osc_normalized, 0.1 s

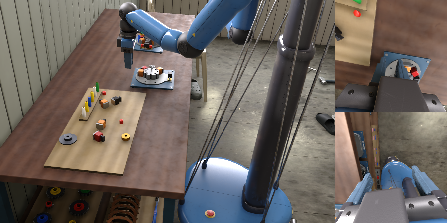R 178 -494 107, 0 0 -100, -94 -33 0, 94. L 526 -39 104, 0 0 -100, 16 -99 0, 26. Base. Camera 111 1288 783, 14 -82 -55, -98 -21 5

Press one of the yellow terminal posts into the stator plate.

[0.000, 0.000, 0.000, 0.000, 0.000, 0.000, -1.00, 0.050, 0.166, 0.004, 0.000, 0.000, 0.000, 0.44, 0.000, 0.000, 0.000]
